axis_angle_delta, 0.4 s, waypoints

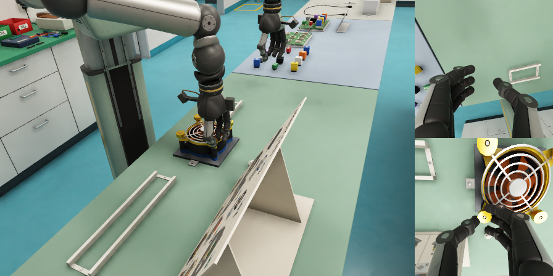R 550 -16 78, -3 3 -100, -50 86 4, 16, tips 0 -16 144, 23 11 145, 0 18 147, -23 7 143. L 370 394 162, -1 -2 -100, 10 -99 2, 34, tips 0 27 145, 23 -25 147, 0 -25 147, -23 -25 146. Base. Camera 1149 -474 573, -68 49 -54, 62 78 -8

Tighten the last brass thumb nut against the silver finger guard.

right position: -0.1 0.1 0.0; rotation: -0.01 0.01 -1.00 9.2; gripper: 0.2; thumb: 0.0 1.6 -0.7; index: 0.0 -0.5 -0.2; middle: 0.0 -1.4 -0.5; ring: 0.0 0.0 0.0
left position: 0.0 0.0 0.0; gripper: 3.4; thumb: 0.0 0.0 0.0; index: 0.0 0.1 -0.1; middle: 0.0 0.0 0.0; ring: 0.0 0.0 0.0
base: 0.0 0.0 0.0
